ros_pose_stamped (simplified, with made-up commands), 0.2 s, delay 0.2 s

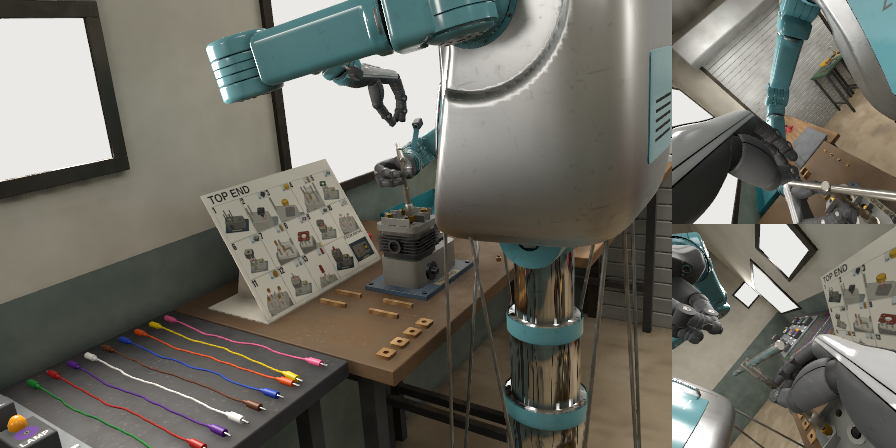R 323 -92 261, -77 63 -3, 63 76 -14, 4, tips 15 38 124, 21 56 125, 4 57 125. L 333 -95 381, -9 -33 -94, 25 90 -34, 4, tips 15 -37 124, 24 -56 126, 6 -56 125. Base. Camera -313 937 498, 61 -75 -26, -79 -60 -10
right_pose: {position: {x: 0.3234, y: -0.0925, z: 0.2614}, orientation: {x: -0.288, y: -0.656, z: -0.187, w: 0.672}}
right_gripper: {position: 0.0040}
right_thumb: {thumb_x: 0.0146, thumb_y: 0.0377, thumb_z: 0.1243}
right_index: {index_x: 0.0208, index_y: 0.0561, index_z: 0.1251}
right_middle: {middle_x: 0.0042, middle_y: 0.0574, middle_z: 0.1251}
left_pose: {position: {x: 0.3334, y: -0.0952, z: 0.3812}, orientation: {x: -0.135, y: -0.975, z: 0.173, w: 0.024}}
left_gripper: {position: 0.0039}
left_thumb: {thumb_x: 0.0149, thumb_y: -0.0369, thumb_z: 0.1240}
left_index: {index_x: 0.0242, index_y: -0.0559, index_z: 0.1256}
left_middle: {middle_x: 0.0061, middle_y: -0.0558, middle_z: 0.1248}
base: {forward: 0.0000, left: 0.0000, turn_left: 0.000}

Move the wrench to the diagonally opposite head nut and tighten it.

right_pose: {position: {x: 0.3316, y: -0.0768, z: 0.2600}, orientation: {x: -0.351, y: -0.643, z: -0.107, w: 0.672}}
right_gripper: {position: 0.0000}
right_thumb: {thumb_x: 0.0158, thumb_y: 0.0499, thumb_z: 0.1203}
right_index: {index_x: 0.0203, index_y: 0.0468, index_z: 0.1215}
right_middle: {middle_x: 0.0044, middle_y: 0.0521, middle_z: 0.1228}
left_pose: {position: {x: 0.3334, y: -0.0954, z: 0.3811}, orientation: {x: -0.135, y: -0.975, z: 0.173, w: 0.024}}
left_gripper: {position: 0.0041}
left_thumb: {thumb_x: 0.0155, thumb_y: -0.0370, thumb_z: 0.1243}
left_index: {index_x: 0.0245, index_y: -0.0559, index_z: 0.1254}
left_middle: {middle_x: 0.0066, middle_y: -0.0553, middle_z: 0.1251}
